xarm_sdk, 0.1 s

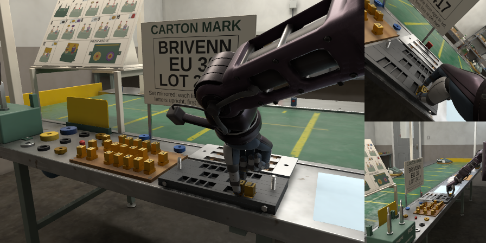R 379 -235 23, 1 -1 -100, 100 -1 1, 5, tips 13 26 105, 13 50 106, 6 37 55, -9 35 49, -18 34 44. Base. Camera -54 -371 242, 84 48 -24, 49 -87 -1
arm.set_servo_cartesian([378.9, -235.1, 23.1, 179.5, 0.5, 89.4])
arm.set_gripper_position(49)
arm.move_thumb(12.5, 26.3, 104.6)
arm.move_index(12.9, 50.4, 106.3)
arm.move_middle(5.8, 36.8, 55.0)
arm.move_ring(-8.6, 35.1, 48.8)
arm.move_little(-17.9, 34.0, 44.3)
base.move(0.0, 0.0, 0.0)

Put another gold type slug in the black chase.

arm.set_servo_cartesian([378.4, -235.5, 22.9, 179.5, 0.5, 89.3])
arm.set_gripper_position(0)
arm.move_thumb(13.5, 32.4, 103.1)
arm.move_index(14.0, 43.9, 104.4)
arm.move_middle(5.7, 36.7, 55.6)
arm.move_ring(-8.8, 35.3, 48.7)
arm.move_little(-17.5, 34.0, 44.1)
